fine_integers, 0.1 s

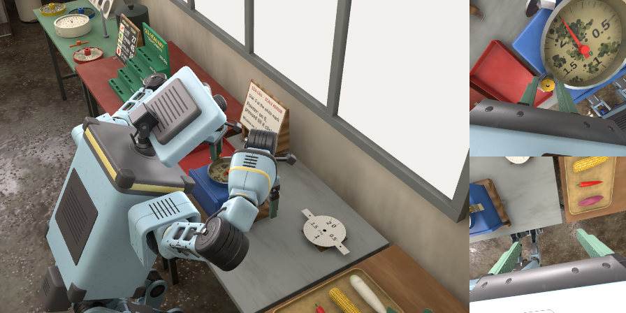R 343 -330 384, 0 0 -100, 0 -100 0, 110. L 444 139 204, 0 0 -100, -83 -56 0, 36. Base. Camera -245 -1228 1397, 38 68 -62, 86 -50 -2
34257,-32978,38449,-31416,-6,8,11000,44445,13946,20366,27705,-14723,32,3593,0,0,0

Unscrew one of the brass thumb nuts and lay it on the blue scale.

34257,-32977,38449,-31416,-6,9,11000,44450,13940,20389,27708,-14723,52,0,-1,-3,0
